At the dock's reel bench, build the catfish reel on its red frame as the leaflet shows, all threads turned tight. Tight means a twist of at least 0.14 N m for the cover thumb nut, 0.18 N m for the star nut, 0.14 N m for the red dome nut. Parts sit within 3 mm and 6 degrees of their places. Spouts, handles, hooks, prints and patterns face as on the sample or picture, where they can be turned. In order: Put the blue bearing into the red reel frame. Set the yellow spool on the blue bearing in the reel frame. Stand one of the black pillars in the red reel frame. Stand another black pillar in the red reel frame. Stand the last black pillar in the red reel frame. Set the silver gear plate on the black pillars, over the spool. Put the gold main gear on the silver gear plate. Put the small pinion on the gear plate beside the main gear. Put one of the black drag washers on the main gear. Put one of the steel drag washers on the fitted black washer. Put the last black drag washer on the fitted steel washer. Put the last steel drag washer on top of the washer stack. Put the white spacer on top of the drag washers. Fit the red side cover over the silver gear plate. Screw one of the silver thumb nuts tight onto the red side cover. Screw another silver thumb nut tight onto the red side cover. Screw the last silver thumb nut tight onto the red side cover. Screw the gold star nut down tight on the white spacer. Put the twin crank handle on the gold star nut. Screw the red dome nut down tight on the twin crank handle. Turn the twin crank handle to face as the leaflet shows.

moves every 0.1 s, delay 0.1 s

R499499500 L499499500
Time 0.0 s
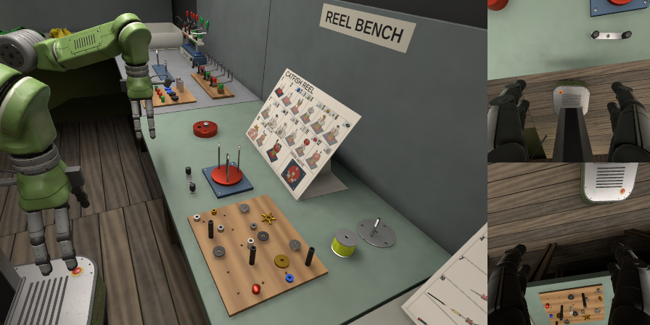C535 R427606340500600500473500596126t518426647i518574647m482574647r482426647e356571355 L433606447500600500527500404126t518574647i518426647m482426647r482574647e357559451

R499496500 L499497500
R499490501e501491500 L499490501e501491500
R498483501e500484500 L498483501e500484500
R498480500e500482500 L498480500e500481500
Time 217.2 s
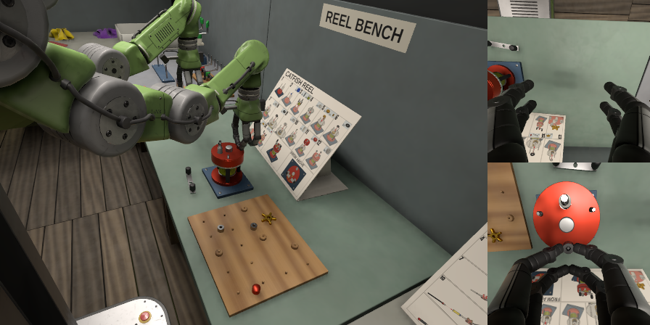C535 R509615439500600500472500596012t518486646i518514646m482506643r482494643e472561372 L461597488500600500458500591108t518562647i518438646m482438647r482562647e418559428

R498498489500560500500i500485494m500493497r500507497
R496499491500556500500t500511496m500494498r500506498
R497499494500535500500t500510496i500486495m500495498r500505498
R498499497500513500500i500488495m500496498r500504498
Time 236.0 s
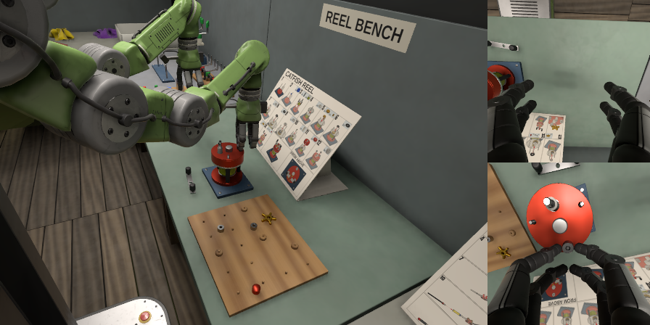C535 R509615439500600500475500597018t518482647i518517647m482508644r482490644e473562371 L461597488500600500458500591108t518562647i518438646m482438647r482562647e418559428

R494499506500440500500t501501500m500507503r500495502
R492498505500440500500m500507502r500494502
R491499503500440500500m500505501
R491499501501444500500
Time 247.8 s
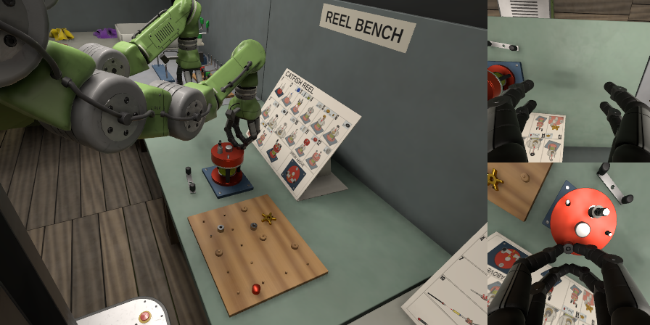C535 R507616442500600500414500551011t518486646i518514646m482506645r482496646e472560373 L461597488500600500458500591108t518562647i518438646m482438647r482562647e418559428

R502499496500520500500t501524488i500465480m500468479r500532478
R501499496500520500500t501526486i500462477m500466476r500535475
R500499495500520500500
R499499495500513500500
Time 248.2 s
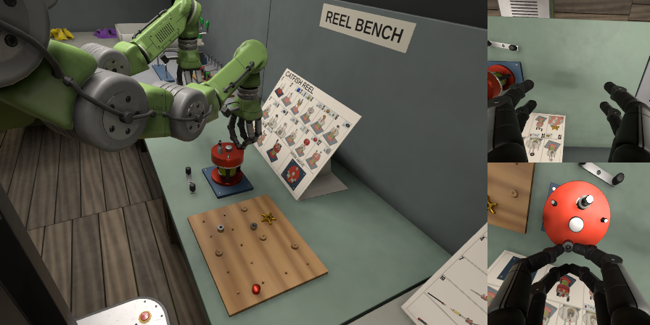C535 R509616442500600500433500574010t517487646i518513646m482506645r482496646e472560373 L461598488500600500458500591108t518562647i518438646m482438647r482562647e418559428

R498499496500505500500
R497499496
hold
R499499498500500500500
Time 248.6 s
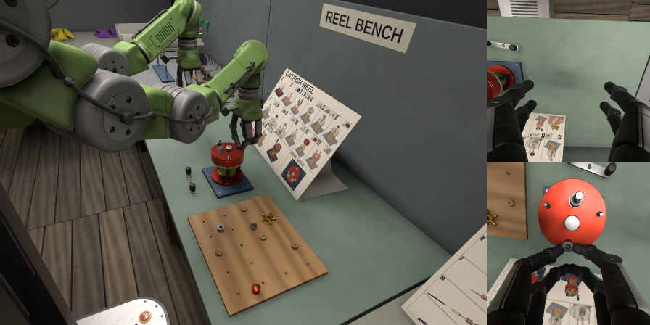C535 R509616441500600500442500582009t517487646i518513646m482506645r482496645e472561372 L461597488500600500458500591108t518562647i518438646m482438647r482562647e418559428

hold
hold
hold
Rt501523487i499466479m500467477r500533476
R495499495t501512495i499482492m500483491r500518491
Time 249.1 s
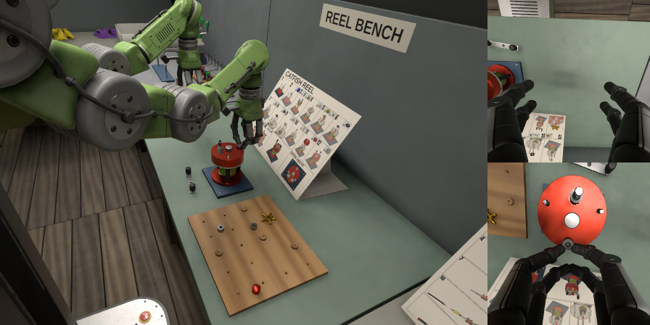C535 R510616442501600501443500582007t518488645i518511646m482506645r482496645e473560373 L461597488500600500458500591108t518562647i518438646m482438647r482562647e418559428

Rt500499500i500499500m500501500r500499500
R495499495i500501500m500502500r500498500
Rt500499500m500503500r500497500
R496500497499498501500t500499499i500500499m500503499r500497499
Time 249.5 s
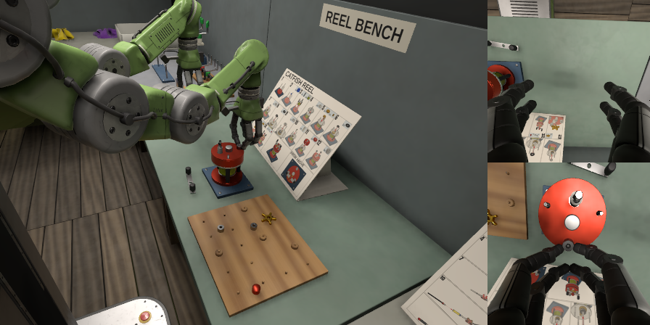C535 R509615441501600501443500582014t517485646i518515647m482508646r482494646e472561372 L461597488500600500458500591108t518562647i518438646m482438647r482562647e418559428

R497500499499493500500t500498499i500501499m500503500r500497500
R497500501500476500500t501495499i500504499m500509500r500490500
R495500503500459500500t501494500i500505500m500509501r500489501
R493500503500451500500t501496501
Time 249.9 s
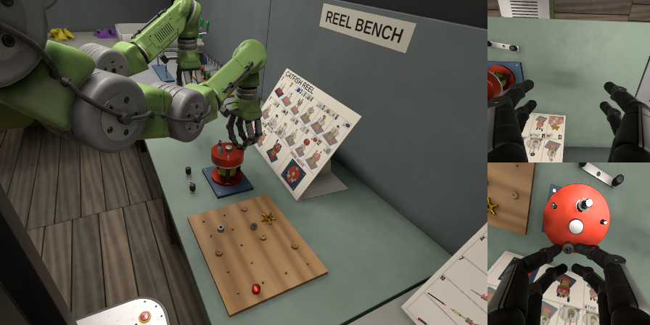C535 R508616441500600500425500566020t518481645i518517646m482514645r482488646e472560373 L461597488500600500458500591108t518562647i518438646m482438647r482562647e418559428

R493499501500453500500t500500501i500501501m500504501
R495498499500471500500t500502501
R498498498501490500500
hold
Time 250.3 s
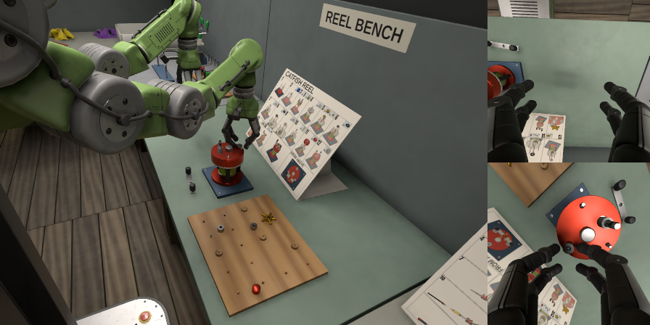C535 R506615442500600500402500518023t518480647i518520647m482519646r482481647e471559373 L461597488500600500458500591108t518562647i518438646m482438647r482562647e418559428

R500500498500500500500
hold
R499499499
Rt500503500i500497500m500498500r500503500
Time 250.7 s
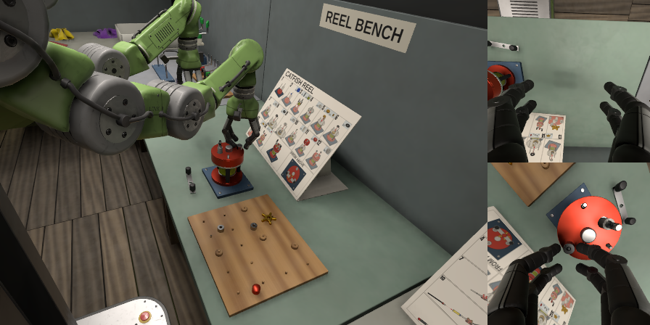C535 R506616442500600500402500517022t518481647i518519647m482519646r482481647e471559373 L461597488500600500458500591108t518562647i518438646m482438647r482562647e418559428

Rt500505500i500494500m500496500r500505500
R499499498500501500500t500505500m500495500
Rt500505500i500494500m500495500r500505500
R500499498500500500500t500500499i500499499m500495500r500505500
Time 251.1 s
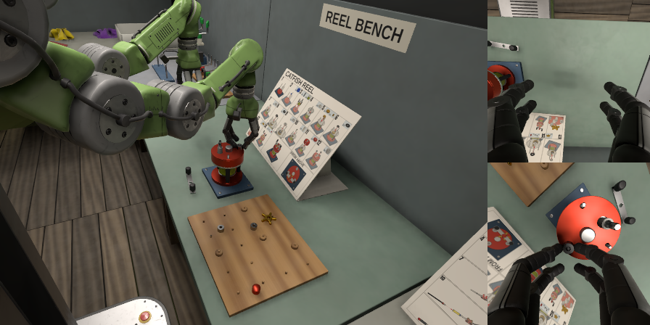C535 R506616442500600500402500518015t518484647i518516647m482515646r482485647e471559373 L461597488500600500458500591108t518562647i518438646m482438647r482562647e418559428

Rt500500499m500495500r500505500
Rm500495500r500505500
Rm500495500r500505500
Ri500499500m500495500r500505500
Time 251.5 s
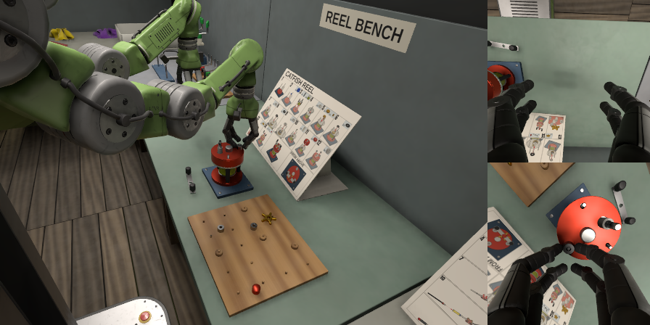C535 R506616442500600500402500518016t518484646i518516647m482510647r482491647e471559373 L461597488500600500458500591108t518562647i518438646m482438647r482562647e418559428

R499499499m500495500r500505500
Rt500510496i500485494m500487493r500513493
Rt500520491i500471485m500474483r500526483
Rt500527485i500462476m500465473r500536473
R500499498500502500500t500526486i500463478m500466476r500534475
R500498498500505500500t500526486m500466476r500534475
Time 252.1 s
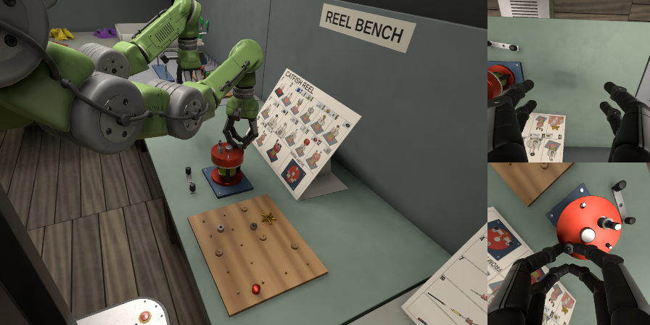C535 R506616442500600500402500518011t518486646i518514646m482505645r482495645e471559373 L461597488500600500458500591108t518562647i518438646m482438647r482562647e418559428

R501498498501511500500
R502498499501517500500i500464478
R502498498500519500500t500520490i500471484m500473483r500528482
R502498497500520500500t500514494i500479491m500481490r500520489
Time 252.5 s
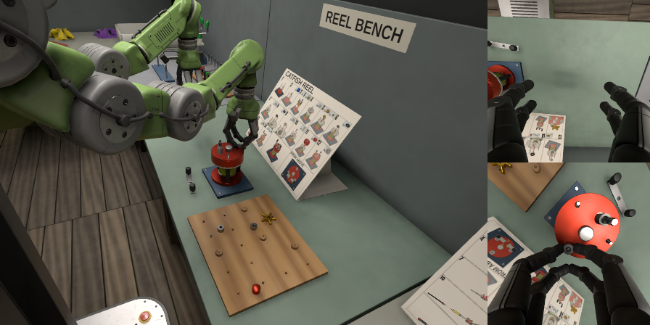C535 R506616442500600500406500533011t518487645i518513646m482505645r482495645e471560373 L461597488500600500458500591108t518562647i518438646m482438647r482562647e418559428

R502498497500520500500t501516493i500477489m500479488r500522487
R502499497500520500500t501518491i500473486m500475485r500525484
R502499497500520500500t501521489i500469483m500472481r500529481
R502499496500520500500t501524487i500466480m500468478r500532478
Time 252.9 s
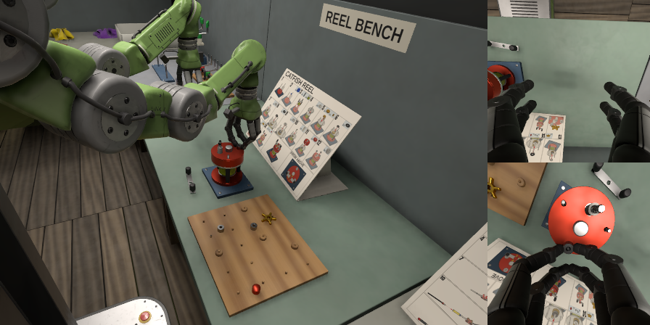C535 R507616442500600500419500559011t518486646i518514646m482505645r482495645e472560373 L461597488500600500458500591108t518562647i518438646m482438647r482562647e418559428

R501499496500520500500t501526486i500464478m500466476r500534475
R500499495500518500500
R498499495500511500500
hold
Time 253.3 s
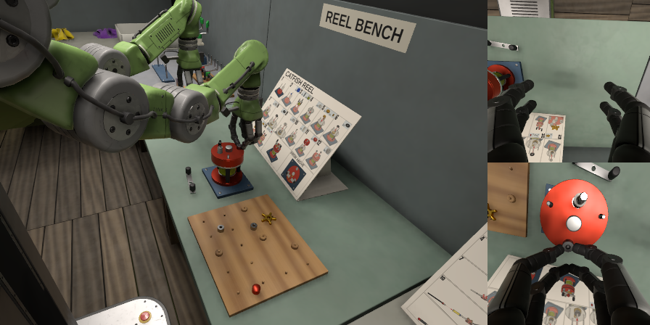C535 R509616441500600500439500579010t517487645i518513646m482505645r482496645e472561372 L462598488500600500458500591108t518562647i518438646m482438647r482562647e418559428

hold
hold
R499499498500500500500
hold
Ri499464478
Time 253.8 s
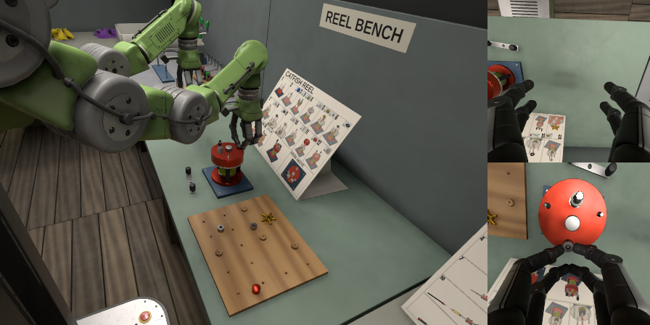C535 R509616441501600501442500582009t517487645i518513646m482505645r482496645e472561372 L461597488500600500458500591108t518562647i518438646m482438647r482562647e418559428

Ri499464478
Ri499465478
Ri498465478
Rt501518491i500473485m500474483r500526483
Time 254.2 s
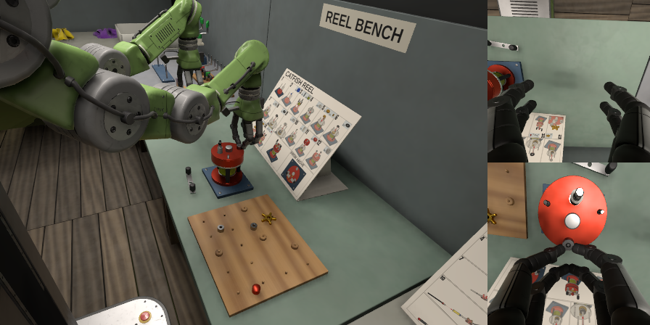C535 R510616441501600501443500582008t518488645i518512645m482505645r482496645e472561372 L461597488500600500458500591108t518562647i518438646m482438647r482562647e418559428

R495499496t500506497i500490496m500492495r500509495
R495499496499499501500t500499500i500501500m500502500r500498500
R495499496t500499500m500504500r500496500
Rt500499500i500501500m500504500r500496500
R497500497500498500500t500499499i500501499m500504500r500496500
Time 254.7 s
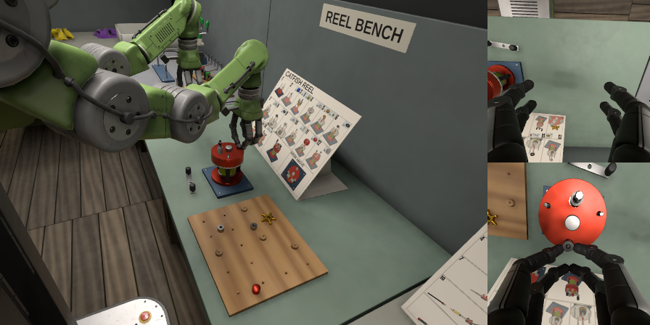C535 R509615441500600500442500582014t517485646i518515646m482508645r482493646e472561372 L461597488500600500458500591108t518562647i518438646m482438647r482562647e418559428

R498500499500493500500t501496499i500503499m500507500r500493500
R497499501500477500500t501495500i500504500m500509501r500490501
R495499503500460500500t501495501i500504501m500508501r500491501
R493500503500451500500t500499501i500501501
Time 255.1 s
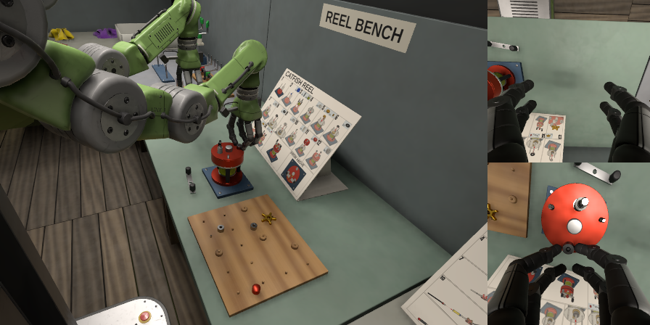C535 R508615441500600500430500572020t518481645i518518646m482514645r482486646e472560373 L461597488500600500458500591108t518562647i518438646m482438647r482562647e418559428

R493499501500453500500t500501501m500503501
R495499499500471500500
R498499498500490500500
Rm500499500
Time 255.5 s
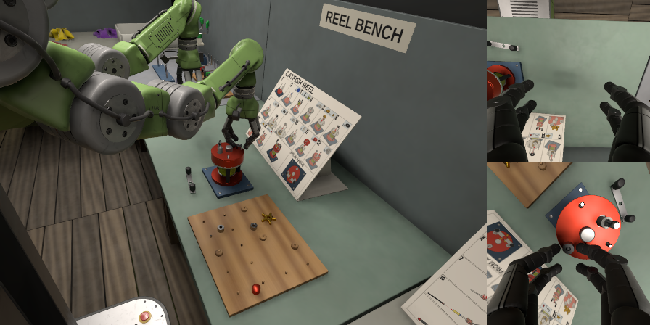C535 R506616442500600500402500519022t518480647i518519647m482519646r482481646e471559373 L461597488500600500458500591108t518562647i518438646m482438647r482562647e418559428

Rm500499500
Rt500503500i500497500m500497500r500502500
Rt500505500i500495500m500495500r500504500
Rt500505500m500495500r500504500
Rt500505500i500495500m500495500r500504500
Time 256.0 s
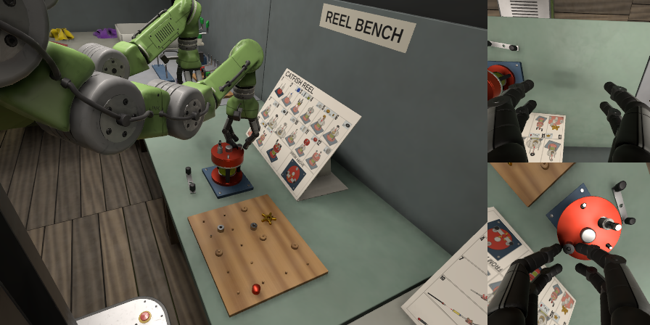C535 R506616442500600500402500518017t518483647i518517647m482517647r482482646e471559373 L461597488500600500458500591108t518562647i518438646m482438647r482562647e418559428

Rt501500500i500500499m500495500r500504500
Rt500500499i500500499m500495500r500504500
Rm500495500r500504500
Rm500495500r500505500
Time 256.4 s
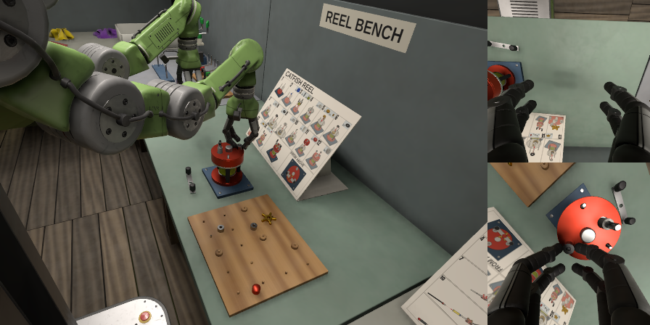C535 R506616442500600500402500518016t519484647i518517647m482511647r482487646e471559373 L461597488500600500458500591108t518562647i518438646m482438647r482562647e418559428

Rm500495500
Rm500495500r500505500
Rm500497500r500505500
Rm500499500r500503500
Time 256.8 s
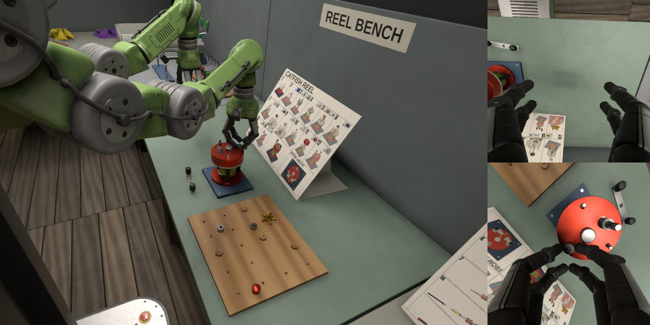C535 R506616442500600500402500518016t518484646i518517646m482506647r482492647e471559373 L461597488500600500458500591108t518562647i518438646m482438647r482562647e418559428

Rt500510496i500485494m500485492r500514493
R500499499500502500500t500520491i500471486m500471482r500527483
R500499499500505500500t500527486i500463478m500463472r500536474
R501498498501511500500
R502498498501517500500t500526486m500464473
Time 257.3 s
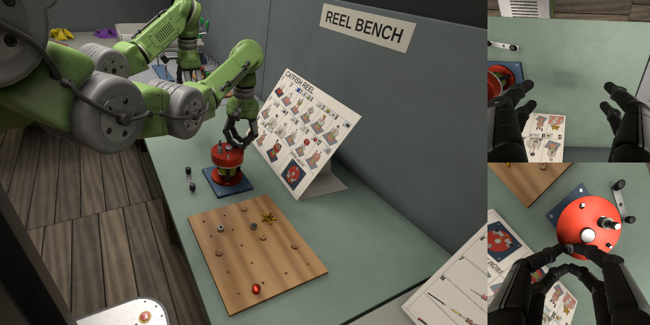C535 R506616442500600499402500521011t518486646i518514645m482504646r482494646e471559373 L461597488500600500458500591108t518562647i518438646m482438647r482562647e418559428

R502498499500519500500
R502498498500520500500
R502498497500520500500
R502498497500520500500
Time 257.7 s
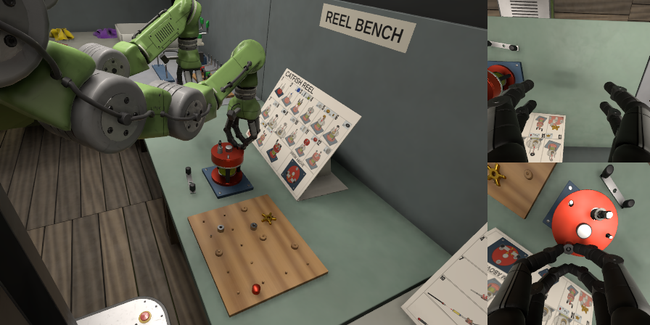C535 R507616442500600500411500547010t518487646i518514645m482504646r482494646e472560373 L461597488500600500458500591108t518562647i518438646m482438647r482562647e418559428

R502498497500520500500
R502498497500520500500
R502498497500520500500
R501499496500519500500
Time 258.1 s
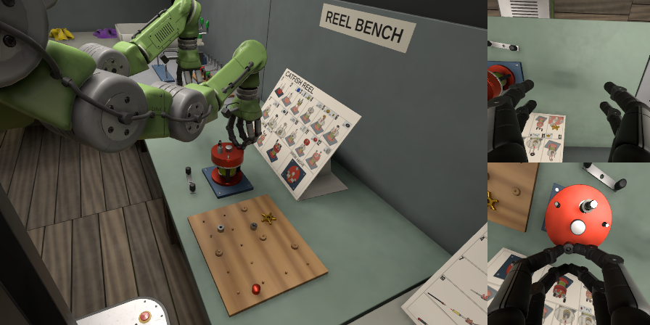C535 R508616441500600500429500570011t517487646i518514645m482504646r482494646e472560373 L461597488500600500458500591108t518562647i518438646m482438647r482562647e418559428

R498499496500512500500
hold
hold
R497499497
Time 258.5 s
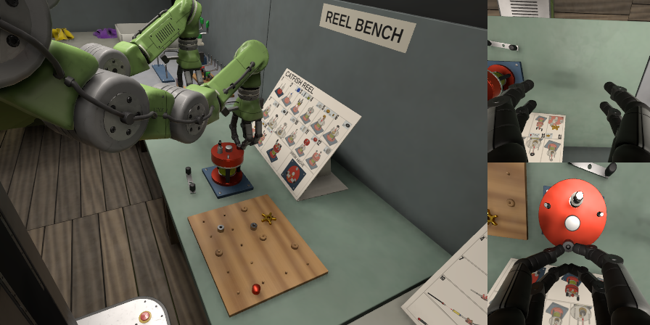C535 R509616441500600500442500582009t517487646i518513645m482504646r482494646e472561372 L461597488500600500458500591108t518562647i518438646m482438647r482562647e418559428

R499499498500500500500
Rt502525486i499465479
Ri499465479
Ri498465479
R499499498500500500500i498465479
Ri498465479
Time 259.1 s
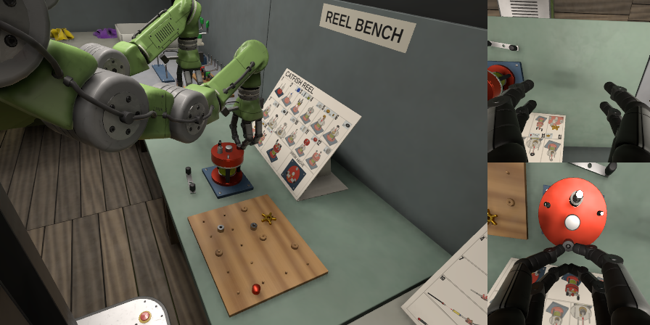C535 R509616441501600500443500582009t517488646i518513645m482504646r482494646e472561373 L461597488500600500458500591108t518562647i518438646m482438647r482562647e418559428

Rm500465474r500534475
Ri500467480
Rm500466473r500533475
Rt500518491i500475486m500474482r500525483
R495499496t500506497i500491496m500493495r500507495
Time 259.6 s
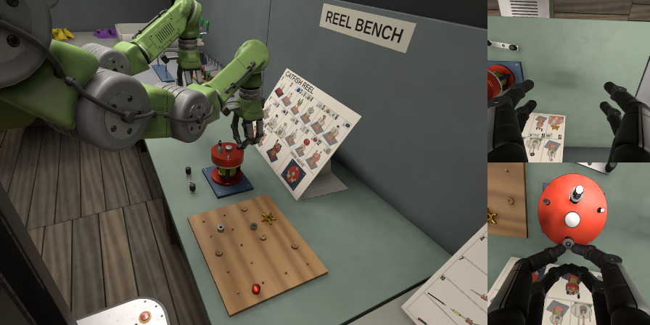C535 R510616442501600501443500582006t518489645i518511645m482504645r482494645e473560373 L461597488500600500458500591108t518562647i518438646m482438647r482562647e418559428

R493499495499498501500t500499500i500501500m500505500r500496500
Rt500499500m500506501r500495501
R495500496500500501500t501499500i500500499m500506501r500494501
R496500497500498501500t501499499i500500499
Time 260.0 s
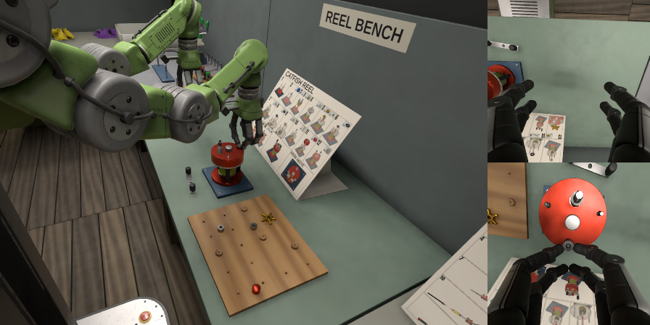C535 R509615441501600500442500582013t517485646i518515646m482508646r482490645e472561373 L461597488500600500458500591108t518562647i518438646m482438647r482562647e418559428

R497501498500493501500t501496499i500504499m500507500r500493500
R496500501500476500500t500495500i500506501m500510501r500492501
R495500502500459500500t500494501i500506502r500493501
R493499502500451500500t500498501i500503502
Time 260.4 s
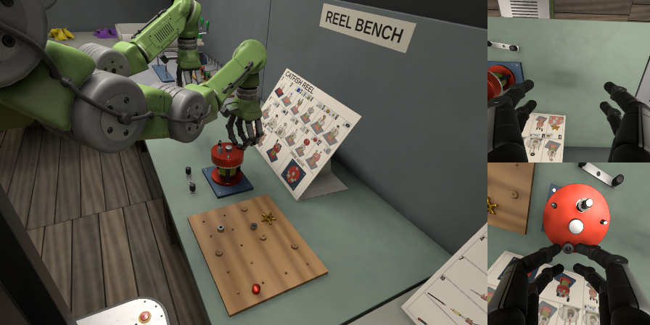C535 R508615441500600500424500566022t518481646i518519645m482516646r482483646e472561373 L461597488500600500458500591108t518562647i518438646m482438647r482562647e418559428

R493499501500454500500t500501500i500499500
R495499500500471500500t500502500i500498500
R498500498500489500500
R499499498
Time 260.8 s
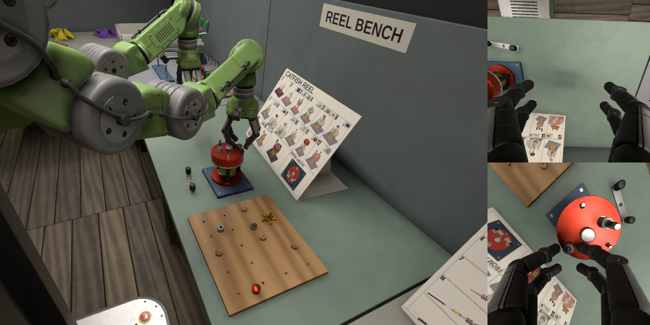C535 R506616442500600500402500518023t518480646i518520647m482520647r482480646e471559373 L461597488500600500458500591108t518562647i518438646m482438647r482562647e418559428

hold
Rt500502500i500497500m500497500r500502500
R500499499500501500500t500504500i500495500m500494500r500505500
Ri500495500
Rt500504501i500495500m500494500r500505500
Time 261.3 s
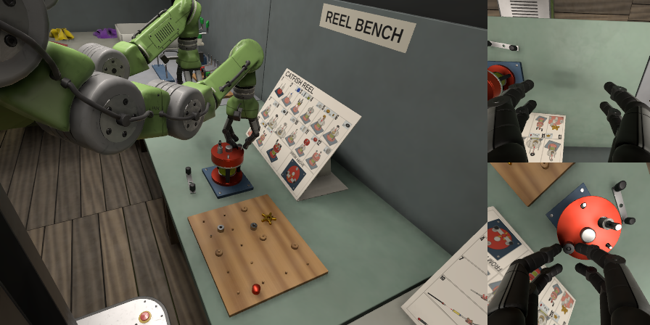C535 R506616442500600500402500518017t518483646i518517647m482517647r482483647e471559373 L461597488500600500458500591108t518562647i518438646m482438647r482562647e418559428

R499499498t500504500i500500499m500494499r500505500
Rt500499500m500494500r500505500
Ri500500499m500495500r500505500
Rm500495500r500505500
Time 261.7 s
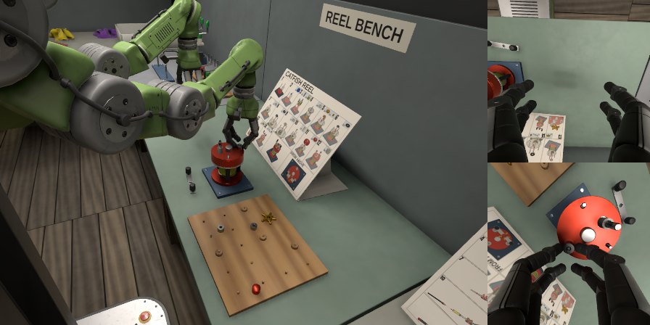C535 R506616442500600500402500518016t518484647i518517646m482510647r482488647e471559373 L461597488500600500458500591108t518562647i518438646m482438647r482562647e418559428

Ri500500501m500495500r500505500
Rr500505500
Rt500505498i500493498m500493497r500507497
Rt500516493i500477489m500478487r500521488
Rt500501500i500498499m500497499r500503499
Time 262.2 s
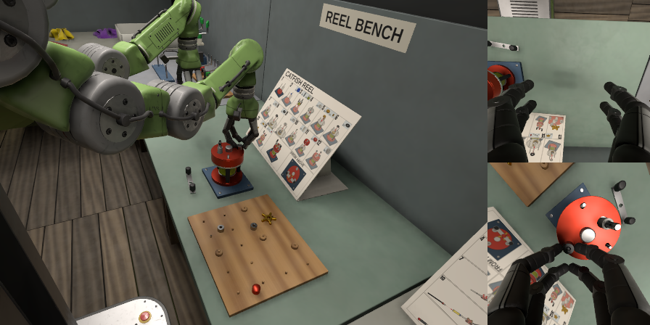C535 R506616442500600500402500518014t518484646i518515647m482506647r482493647e471559373 L461597488500600500458500591108t518562647i518438646m482438647r482562647e418559428

R500499498500502500500t500510496i500484493m500483491r500517492
R500498498500505500500t500519491i500471485m500470482r500530482
R501499498500511500500t500523488i500467481m500467477r500533478
R502499498500517500500t500516493i500475488m500474485r500525485
